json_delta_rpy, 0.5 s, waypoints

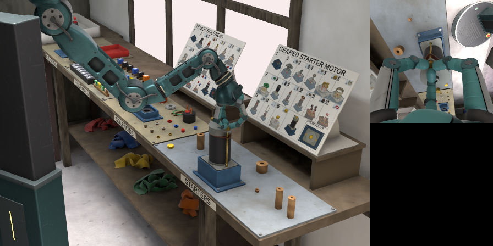R 404 -409 215, 0 0 -100, -30 95 0, 7, tips 0 -14 139, 10 6 136, -9 5 136. Base. Camera -1070 -1146 951, 78 48 -40, 52 -85 0

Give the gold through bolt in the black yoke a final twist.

{"arm": {"position": {"x": 0.9, "y": -0.3, "z": -0.4}, "rotation": {"roll": -0.2, "pitch": -0.5, "yaw": 11.4}, "thumb": {"thumb_x": 0.0, "thumb_y": 2.1, "thumb_z": -2.4}, "index": {"index_x": 0.6, "index_y": -0.1, "index_z": 0.3}, "middle": {"middle_x": -1.1, "middle_y": 0.8, "middle_z": 0.5}}}
